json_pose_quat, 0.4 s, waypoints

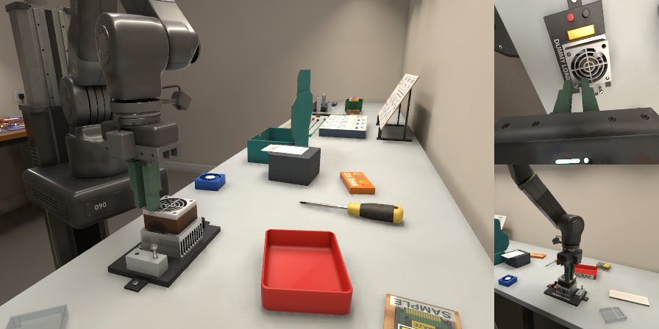R 448 -125 896, 0 0 -100, 99 17 0, 14. Camera 853 -383 1089, -60 75 -29, 78 62 -1
{"arm": {"position": [0.448, -0.125, 0.896], "rotation": [0.001, -0.645, -0.764, -0.002], "gripper": 0.014}}

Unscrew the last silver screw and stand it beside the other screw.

{"arm": {"position": [0.448, -0.126, 0.897], "rotation": [0.001, -0.924, -0.382, -0.001]}}
